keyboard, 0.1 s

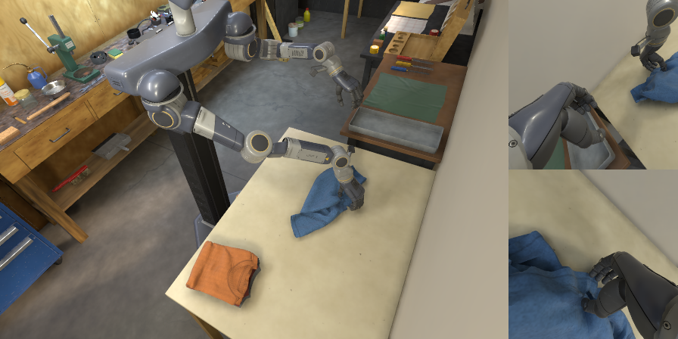R 271 1035 726, -23 97 13, 83 26 -49, 42, tips 15 18 124, 21 75 126, 4 75 126, -12 76 122, -28 78 109. L 308 816 1043, 14 98 -15, -65 21 73, 42, tips 15 -18 124, 21 -75 125, 4 -76 125, -13 -76 122, -27 -78 109. Base. Camera 1859, -8 75 66, 99 10 0

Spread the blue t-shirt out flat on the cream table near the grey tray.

R> a1 f1 x1
